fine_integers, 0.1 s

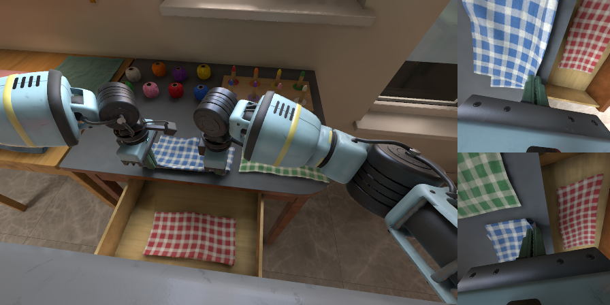R 481 68 776, -1 1 -100, -100 1 1, 2. L 478 260 774, -1 -1 -100, -100 0 1, 2. Base. Head 7 54. Camera 202 9 1251, 58 7 -81, 12 -99 0
48120,6808,77622,-22029,22349,193,191,47799,26002,77365,22162,-22123,-6,182,0,0,0,1195,9504

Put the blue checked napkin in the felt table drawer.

48119,6806,77628,-22027,22351,189,0,47533,26068,77064,22155,-22126,-18,0,-4,7,0,1190,9504
